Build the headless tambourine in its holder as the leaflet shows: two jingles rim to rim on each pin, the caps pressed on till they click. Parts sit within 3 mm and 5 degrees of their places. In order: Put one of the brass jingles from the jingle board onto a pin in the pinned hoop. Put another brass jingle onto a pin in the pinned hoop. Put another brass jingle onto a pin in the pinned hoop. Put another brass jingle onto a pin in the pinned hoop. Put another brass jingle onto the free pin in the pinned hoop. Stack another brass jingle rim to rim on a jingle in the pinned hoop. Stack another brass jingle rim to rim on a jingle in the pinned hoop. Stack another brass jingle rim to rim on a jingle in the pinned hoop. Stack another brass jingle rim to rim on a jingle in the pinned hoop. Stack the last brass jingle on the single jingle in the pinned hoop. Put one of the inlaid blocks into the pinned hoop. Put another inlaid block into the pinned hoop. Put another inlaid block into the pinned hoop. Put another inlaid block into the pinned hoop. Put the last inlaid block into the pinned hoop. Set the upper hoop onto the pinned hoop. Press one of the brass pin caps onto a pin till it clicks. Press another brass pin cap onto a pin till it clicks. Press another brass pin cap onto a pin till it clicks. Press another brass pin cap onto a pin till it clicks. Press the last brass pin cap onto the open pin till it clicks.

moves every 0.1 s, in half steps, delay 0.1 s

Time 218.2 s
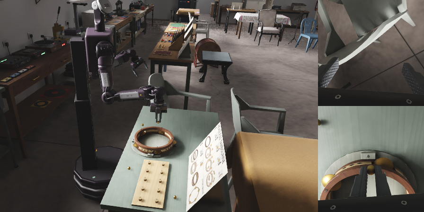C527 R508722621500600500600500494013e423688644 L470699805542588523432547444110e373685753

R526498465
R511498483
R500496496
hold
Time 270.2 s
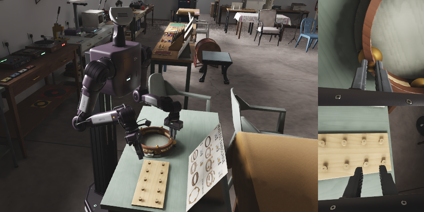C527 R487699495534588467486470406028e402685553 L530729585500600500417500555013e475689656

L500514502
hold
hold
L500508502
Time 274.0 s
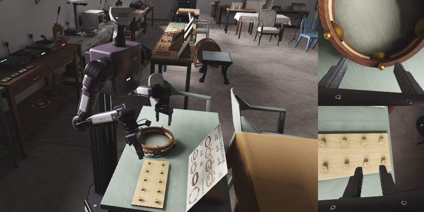C527 R487699495534588467486470406028e402685553 L515715606500600500417500555080e460685673

hold
hold
hold
hold
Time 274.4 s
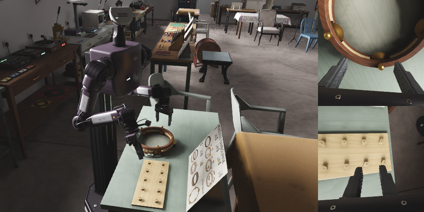C527 R487699495534588467486470406028e402685553 L515715606500600500417500555080e460685673

done
